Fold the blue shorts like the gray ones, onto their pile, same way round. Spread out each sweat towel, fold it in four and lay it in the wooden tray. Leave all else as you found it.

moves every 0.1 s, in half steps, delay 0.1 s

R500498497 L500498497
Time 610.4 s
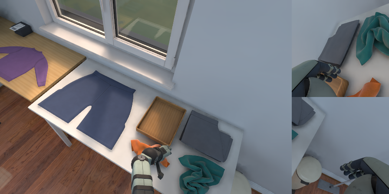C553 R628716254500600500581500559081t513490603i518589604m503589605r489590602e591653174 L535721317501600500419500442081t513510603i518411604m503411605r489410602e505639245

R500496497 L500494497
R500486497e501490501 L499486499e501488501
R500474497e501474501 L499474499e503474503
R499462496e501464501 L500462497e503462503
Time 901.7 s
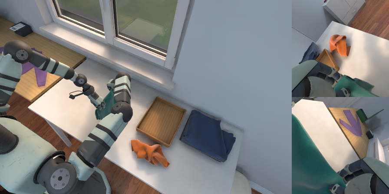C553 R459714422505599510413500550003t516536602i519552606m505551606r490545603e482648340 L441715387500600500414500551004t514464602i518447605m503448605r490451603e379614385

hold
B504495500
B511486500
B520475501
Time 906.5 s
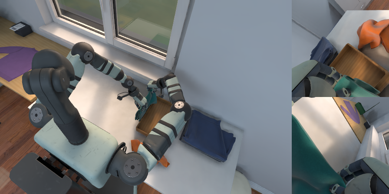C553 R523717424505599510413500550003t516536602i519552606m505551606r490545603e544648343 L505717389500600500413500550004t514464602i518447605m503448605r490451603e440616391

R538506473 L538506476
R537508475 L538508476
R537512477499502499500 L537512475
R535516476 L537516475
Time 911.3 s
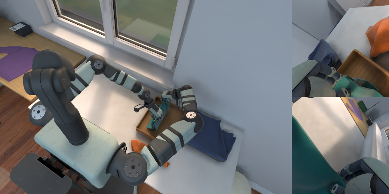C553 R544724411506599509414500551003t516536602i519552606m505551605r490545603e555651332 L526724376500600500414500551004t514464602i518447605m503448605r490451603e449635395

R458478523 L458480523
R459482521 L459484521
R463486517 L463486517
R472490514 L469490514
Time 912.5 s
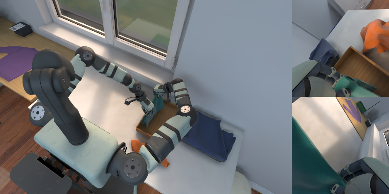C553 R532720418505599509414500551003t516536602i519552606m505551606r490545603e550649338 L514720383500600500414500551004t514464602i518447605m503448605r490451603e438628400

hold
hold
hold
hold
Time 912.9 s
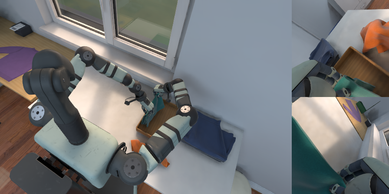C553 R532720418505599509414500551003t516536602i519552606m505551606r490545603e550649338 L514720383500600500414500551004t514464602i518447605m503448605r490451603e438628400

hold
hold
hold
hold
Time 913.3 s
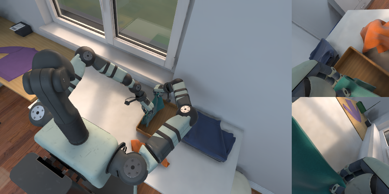C553 R532720418505599509414500551003t516536602i519552606m505551606r490545603e550649338 L514720383500600500414500551004t514464602i518447605m503448605r490451603e438628400

hold
R493502501 L492502503
R486506506 L486506506
R486514506 L484514504
R492520503 L490520501
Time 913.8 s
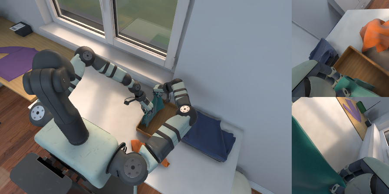C553 R531720419505599509414500550003t516536602i519552606m505551606r490545603e549649339 L513720384500600500414500551004t514464602i518447605m503448605r490451603e437628401

R503520494 L501520496
R516512487 L516514487
R527506482 L527506482
R531502477 L533500479
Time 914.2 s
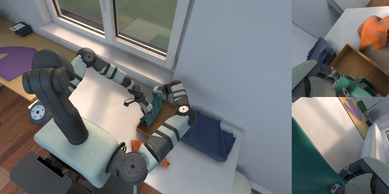C553 R532724419506599509414500551003t516536602i519552606m505551605r490545603e549651339 L514725384500600500414500551004t514464602i518447605m503448605r490451603e439631401

R533500476 L533500479
R533498479 L531500477
R531498480e508510492 L531500480
R530500479 L531500480
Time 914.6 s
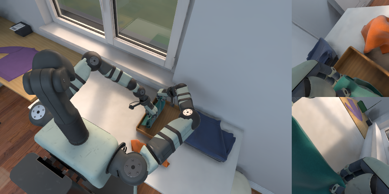C553 R539725414505599509414500551003t516536602i519552606m505551605r490545603e552651335 L521725379500600500414500551004t514464602i518447605m503448605r490451603e445633398

R530502479 L530500479
R530502479 L528502480
R528504480 L527504482
R525508480 L527508482
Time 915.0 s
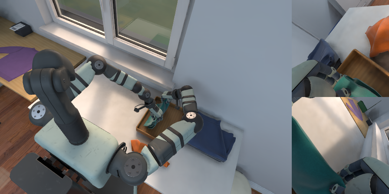C553 R546725410505599509414500551003t516536602i519552606m505551605r490545603e555652332 L528726375499600500414500551004t514464602i518447605m503448605r490451603e451636394

R523514483 L525514483
R523520483 L523520483
R523522483 L521522484
R521522484 L521522484
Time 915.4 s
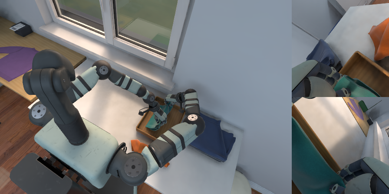C553 R552729407505599509414500551003t516536602i519552606m505551605r490545603e557653330 L534729372499600500414500551004t514464602i518447605m503448605r490451603e456640391

R521524484 L521522484
R520524486 L520524486
R517526486 L518526487
R516528487 L516528487
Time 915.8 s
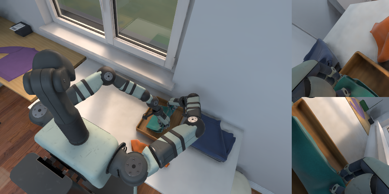C553 R558734404505599509414500551003t516536602i519552606m505551605r490545603e557656329 L540734368499600500414500551004t514464602i518447605m503448605r490451603e461646387

R514530489 L513530490
R513528490 L511530489
R510528490 L510528490
R508524492 L507526493
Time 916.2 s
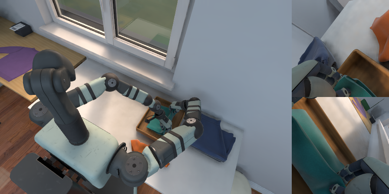C553 R561741402505599509414500551003t516536602i519552606m505551605r490545603e557660329 L543741366499600500414500551004t514464602i518447605m503448605r490451603e464653384

R504520493 L506520494
R501514496 L503512494
L499506499
L496502499
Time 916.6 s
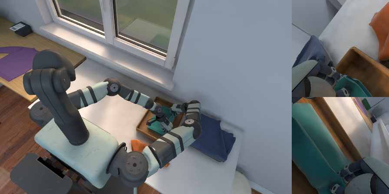C553 R563746400505599509414500551003t516536602i519552606m505551605r490545603e556664330 L545746365500600500414500551003t514464602i518447605m503448605r490451603e466658381

hold
hold
hold
L494498500 B500499500
R493498501 L493498501 B500498500
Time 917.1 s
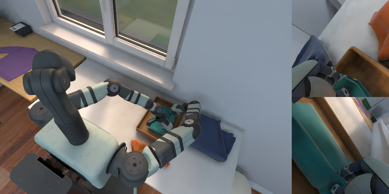C553 R563746400505599509414500551003t516536602i519552606m505551605r490545603e556664330 L545746365500600500414500551003t514464602i518447605m503448605r490451603e466658381

R490498504 L492500503 B500496500
R487500504 L487500504 B500494500
R486500506 L484498507 B500493500
R483498509 L482498510e490500518 B500491500
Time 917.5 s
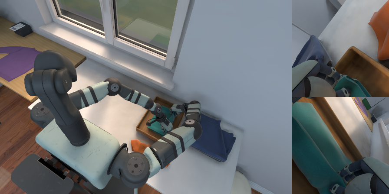C553 R563746400505599509414500551003t516536602i519552606m505551605r490545603e557664330 L545746365500600500414500551003t514464602i518447605m503448605r490451603e467657382

R479498510 L479500510e487502518 B500490500
R477498511 L477500511 B499488500
R477500511 L475498511 B499487500
R475498511 L473498513 B500486500
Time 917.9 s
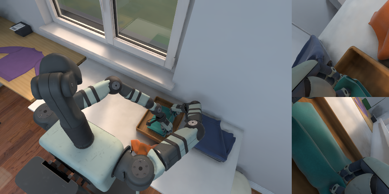C553 R563746400505599509414500551003t516536602i519552606m505551605r490545603e560664329 L545746365500600500414500550003t514464602i518447605m503448605r490451603e468656383

R472498514 L473500513 B500486500
R472498517 L470500516 B500485500
R470498516 L470498516 B500484500
R469498514 L469498514 B500484499
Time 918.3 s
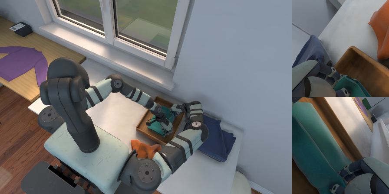C553 R563746400505599509414500551003t516536602i519552606m505551605r490545603e564664327 L545746365500600500414500550003t514464602i518447605m503448605r490451603e469654384

R470500516 L469500514 B499484499
R469500517 L469498517 B499483500
R470498516 L469498517 B500483500
R470498516 L469500514 B500484500
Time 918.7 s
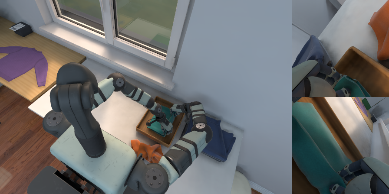C553 R563746400505599509414500551003t516536602i519552606m505551605r490545603e568664326 L545746365500600500414500551003t514464602i518447605m503448605r490451603e472651384

R470500516 L472500514 B500484500
R472498514 L472498514 B500485500
R473498513 L473498513 B500486500
R476498513e483516517 L473500513 B499487500
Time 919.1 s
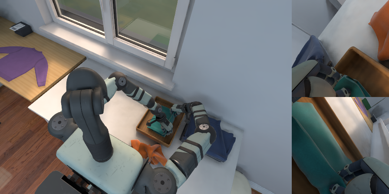C553 R564746400505599509414500551003t516536602i519552606m505551605r490545603e572664325 L546746365500600500414500551003t514464602i518447605m503448605r490451603e474649384

R476498513e482514516 L476500513 B499487500
R479500510 L479498510 B500488500
R483498509 L480498509 B500490500
R484500507 L483500506 B500492500
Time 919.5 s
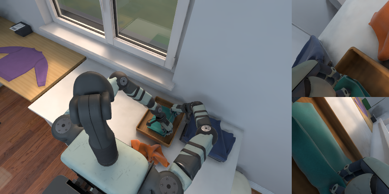C553 R564746400505599509414500551003t516536602i519552606m505551605r490545603e574666324 L546746365500600500414500551003t514464602i518447605m503448605r490451603e475648383

R486498506 L486500506 B500493500
R487498504 L487498504 B500495500
R492498503 L490498501 B500496500
L494498500
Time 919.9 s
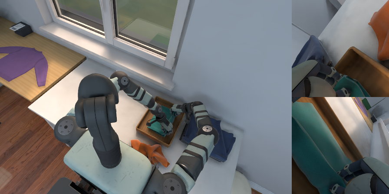C553 R564746400505599509414500551003t516536602i519552606m505551605r490545603e575666324 L546746365500600500414500551003t514464602i518447605m503448605r490451603e476647383

hold
hold
hold
R497498497503500503500 L499500499503500503500
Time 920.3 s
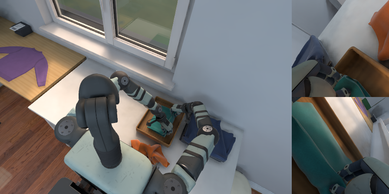C553 R564746400505599509414500551003t516536602i519552606m505551605r490545603e575666324 L546746365500600500414500551003t514464602i518447605m503448605r490451603e476647383

R497500497503500506500 L499500499504500507500
R500504497506500508500 L499502499506500511500
R499504499507500513500 L497504500507500513500
R499504499510500516500 L499504499508500514500
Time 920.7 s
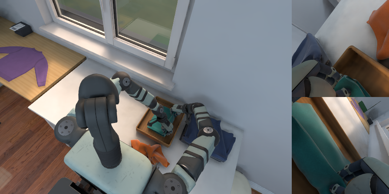C553 R563746400500599512414494551003t516536602i519552606m505551606r490545603e576667323 L546747365494600503414493551004t514464602i518448605m503448605r490451603e478646381

R499504499511500517500i497473486 L499502499510498516500
R500506497511500517500 L500502497511498517500
R500504497511500517500 L500502497513500518500t505465476
R501504496511500517500 L500504497511500520500
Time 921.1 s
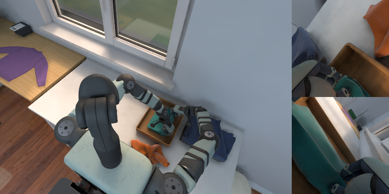C553 R563747400488597520416479549003t516537602i519552606m505552606r490545603e578672320 L545747365482598510416479549003t514464602i518448605m503448604r490451603e484644376

R501504496510500518500m499484492 L503502497510500518500r500503500
R501504496509500517500 L503502497510500516500
R500504497508500514500i497472486 L503502497508500514500t506465475i498525488m501513495e520510477
R501502496508500511500 L500502497506500511500r500502499
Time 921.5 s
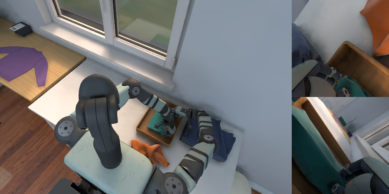C553 R564748400475593526419465547002t516538601i519552606m505552606r489545603e578677318 L546748365470594518419465547003t514464603i518448605m503449604r490452603e490644369

R500500497506500508500r500499499 L500502497506500508500t506464475e510516490
Li498525488r500502499
hold
R497500497 Lt506463474
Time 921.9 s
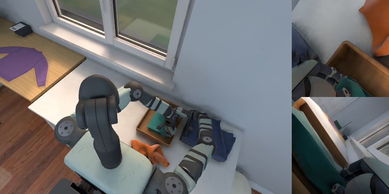C553 R564748400471591529421460546002t515538601i518553606m504552606r489545602e577681318 L546748365465591521421459546003t514465603i518449605m502450605r489452603e493646367

Lt506463474
hold
R499500499 L499500499
R503500497 L501500496
R507500493t504531479 L506500494t506463475m502512494
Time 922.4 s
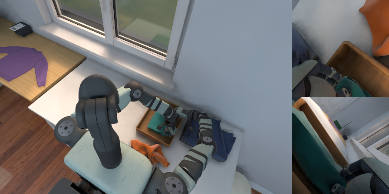C553 R564748400471591529421460546002t515538601i518553606m504552606r489545602e577681318 L547748365465591521421459546003t514465603i518449605m502450605r489453603e493646367

R506500492497500497500t502524486i498477490m499487494r501500500 L506500494499500496500t504471483i499520491m502510496
R503498494496500493500t499506498i499488496m499493497r500504500 L501500496496500493500t501490496i500510497m502504499r500498500
R499498499496502490500t497489503i499499499m499501499r500508500 L497498497493500490500t499508501i500499500m501498500r500494500
R496498499494502489500t497491503i499497499m501498499r500505500 L496498499493500487500t498506501i499502500m500501500r500497499
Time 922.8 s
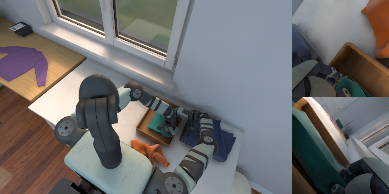C553 R566748399473592528420463546004t515536602i518553606m503552606r490547602e578679317 L548748364468593519420463547005t514466604i519448605m503449605r489451603e492646367

R496498499492500486500t497487502i499500499m501501499r500508500 L497498500492500486500t498509501i499498500m500497500r501495499
R496496499490500484500t497492501i500498499m501499499r500502500 L499496501490500484500i499500500m500499500r500499500
R497494497489500483500t498491500i500502499m500504499r500504500 L497494500490500482500t499508500i500496500m500495500r500496500
R500490497489500480500t499497500i500500499m500502499r500501500 L499490499490500482500t500504500i500499500m500499500r500499500e468512535
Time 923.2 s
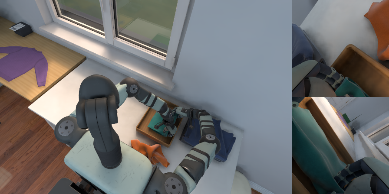C553 R566748399483596522417474549017t512524605i518553605m504552605r489554602e579675318 L548748364478597513417475549016t512476605i517447606m503447605r490446602e488646372

R500478497490500482500t501498500i500504500m500506500r500504500 L500480497490500482500t500505500i500497500m500497500r500496500e468506533
R500468494492500486500t501501500i500504500m500503500 L501472496492500486500t501499500i500499500m500499500r500498500
R500464494493500490500t501498500i500507501m500505501r500505500 L501466496494500489500t501502500i500496500m500496500r500495500
R497462497496500493500t500499499i500502500m500501500r500502500 L499464499496500493500t500499500i500499500m500499500r500499500
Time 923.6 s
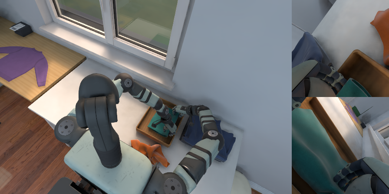C553 R567743398495599515414488550024t512521605i518557605m504558605r489557602e580667319 L549743363490599506414488550023t512479605i517444606m503444605r489443602e481646379

R497462500t500496499i500504500m500504500r500504500 L497462500t500503500i500496500m500496500r500496500
R497464497497500497500t500499500i499500500m500501500r500501500 L497464500497500497500t500500499i500499500m500499500r500499500
R497466497t500496500i500504500m500504500r500504500 L499466499t500503500i500496500m500496500r500496500
R496470499500498497500i500502500m500502500 L499470499500500497500t501500500i500499500m501500500r501500500
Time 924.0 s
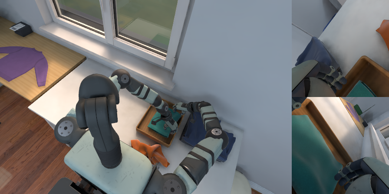C553 R567736398498599513414492551030t512518604i517560605m504560605r489561602e581661318 L549736363493600504414492550027t512480604i517441606m503441606r489440602e478641380

R496476499t500494500i500505500m500505500r500506500 L497476500t500504500i500496500m500497500r500497500
R496482499499500499500i500505500m500505500r500505500 L497484500499500499500t500506500i500494500m500494500r500494500
R499490499i500504500 L496492499t500506500
hold
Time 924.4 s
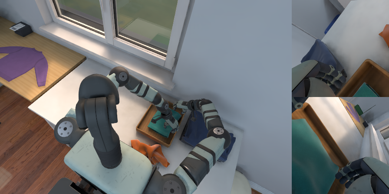C553 R567731398499599512414493550040t512513604i517566605m504566605r489566602e582657318 L549732363494600504414493550036t513485604i518436606m503436606r490436602e476638380

L499498499t500502500
R496498499
Lt500501500
hold
R493498501 L492498503
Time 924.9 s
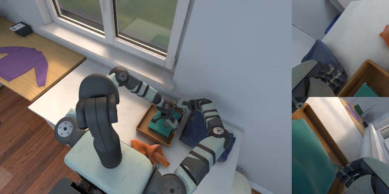C553 R567731398499599512414493550042t512513604i517567605m504567605r489567602e582657318 L549731363494600503414493551041t513488604i518434606m503434606r490433602e476637380

R484498507499500496500e486512517 L484498507499500496500
R473498516497500494500i500499500m500499500r500499500e477508525 L473500516496500493500t500499500r500501500
R462502521493500493500 L462502524494500492500
R455502525493500490500t500501500 L455504528493500490500i500501500m500501500
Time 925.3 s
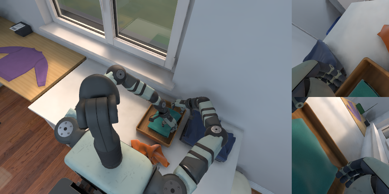C553 R564731401502599511414496550042t512512604i517566605m504567605r489567602e580658320 L546731365497600502414497551041t513488605i518434606m503434606r490433602e473637383

R449502528493500490500 L451504530493500487500
R451504530493500490500t501502500i500499500r500499500 L449506528493500487500t500497500i500502500r500501500
R451506527492500489500t501507500i500496500m500498500 L449508528493500487500t500499500i500501500
R453512524492500489500t500501500i500499500m500499500 L451514527493500487500
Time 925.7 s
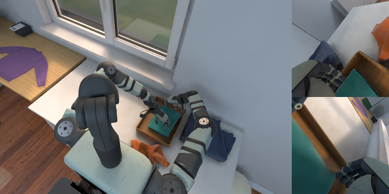C553 R554733407509599505414505550040t512514604i517566605m504566605r489566602e570657329 L536733372506600497414507550039t513486605i517435606m503434606r490434602e461639389

R456516524493500490500t500499500 L452518523493500487500
R458522523493500493500 L455524523492500489500e449534520
R462526518493502493500 L460526520493500490500e458542517
R470524513494502494500 L469526517494500492500
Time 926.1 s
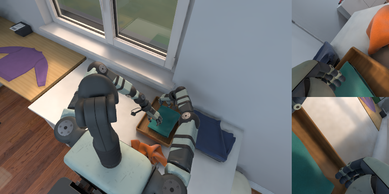C553 R545737412515599498414514550038t513514604i517565605m504565605r489566602e555660337 L526737377515598491415518550039t513486605i517435606m503434606r490434602e450644394

R479518507497500497500 L477520511497500494500
R487510501499500499500 L487512504499500496500
hold
R500500494 L500500497
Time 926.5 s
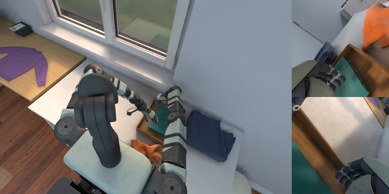C553 R541741415518598496415517550039t513514604i517565605m504565605r489566602e544667340 L522741380520597489416523549039t513486605i517435606m503434606r490434602e444650396

R500498494
hold
hold
hold
R503496489 L503498497
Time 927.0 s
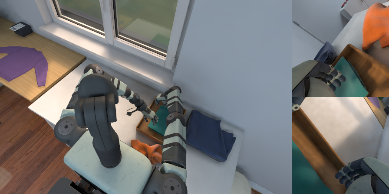C553 R541741415518598496415517550039t513514604i517565605m504565605r489566602e543668341 L522741380520597489416523549039t513486605i517435606m503434606r490434602e444650396

L504498496
R501496490
hold
hold
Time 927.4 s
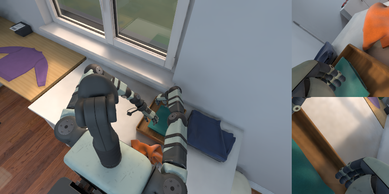C553 R541741415518598496415517550039t513514604i517565605m504565605r489566602e544666340 L523741380520597489416523549039t513486605i517435606m503434606r490434602e444650396

hold
R501502493 L500502497
R501506493 L501506499
R500512494 L501512499
R500516494499500501500 L501514499
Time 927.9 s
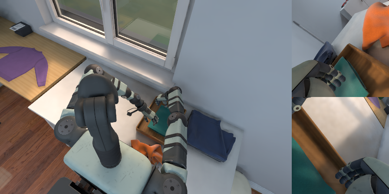C553 R541741414518598496415517550039t513514604i517565605m504565605r489566602e544667340 L523742380520597489416523549039t513486605i517435606m503434606r490434602e444650396

R499518493 L503516500
R499520493 L503520500
R501522493 L503520497
R501520493500500500500 L503518497
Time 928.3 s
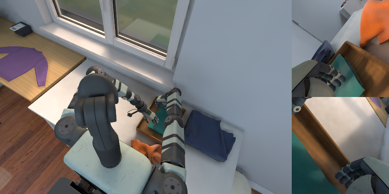C553 R541746415517598495415517550039t513514604i517565605m504565605r489566602e541673340 L523745380520597489416523549039t513486605i517435606m503434606r490434602e446653396

R500516492e508524494 L503518497
R499516490e517514491 L501516499
R500512489e510516496 L501512499
R499508487e497520497 L501510499
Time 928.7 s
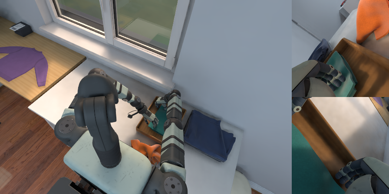C553 R542750414517598494415518550039t512514604i517565605m504565605r489566602e542678338 L524749380520597489416523549039t513486605i517435606m503435605r490434602e447657396

Re497518497
hold
hold
hold
